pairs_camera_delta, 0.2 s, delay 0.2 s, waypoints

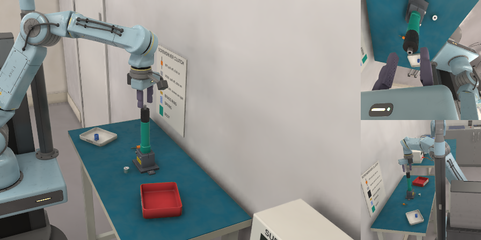R -122 -52 1156, -4 91 42, -49 35 -80, 42. Base. Camera 669, 3 -91 -41

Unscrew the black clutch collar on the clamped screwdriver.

position x=-1 y=+37 z=+16 rotation rx=+0.2 ry=+0.3 rz=+0.5 | base forward=+0 left=+0 turn_left=+0.0
